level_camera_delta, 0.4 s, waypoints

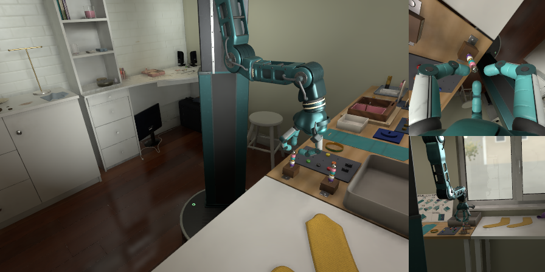R 271 405 673, -26 94 22, -71 -34 62, 30, tips 0 -23 137, 20 12 137, -20 12 137. Base. Camera 501, -2 45 89, 100 5 0

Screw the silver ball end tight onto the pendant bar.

R477448530500500500500t500500500i500500500m500500500 B500500500
